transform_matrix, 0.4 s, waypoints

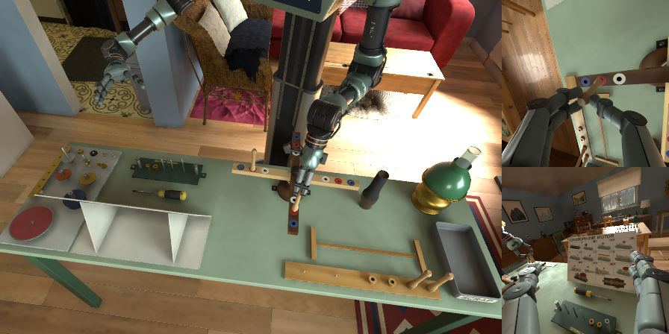R 488 -375 318, 60 79 -7, 78 -61 -17, 126, tips 0 -75 146, 12 74 147, -12 74 147. L 420 279 215, 38 8 -92, -90 -19 -39, 9, tips 0 14 145, 12 -12 146, -12 -12 146. Base. Camera 944 404 916, -56 -32 -76, -55 84 5
right matrix: 0.178 0.777 0.604 0.488 -0.049 -0.606 0.794 -0.375 0.983 -0.171 -0.069 0.318; gripper: 0.126; thumb: 0.000 -0.075 0.146; index: 0.012 0.074 0.147; middle: -0.012 0.074 0.147
left matrix: 0.206 -0.903 0.378 0.420 -0.978 -0.189 0.084 0.279 -0.004 -0.387 -0.922 0.215; gripper: 0.009; thumb: 0.000 0.014 0.145; index: 0.012 -0.012 0.146; middle: -0.012 -0.012 0.146
base: 0.000 0.000 0.000

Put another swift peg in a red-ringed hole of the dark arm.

right matrix: 0.177 0.777 0.604 0.488 -0.049 -0.606 0.794 -0.376 0.983 -0.170 -0.069 0.318
left matrix: 0.206 -0.903 0.378 0.419 -0.979 -0.188 0.084 0.279 -0.005 -0.387 -0.922 0.208; gripper: 0.000; thumb: 0.000 0.005 0.141; index: 0.012 -0.005 0.143; middle: -0.012 -0.004 0.143
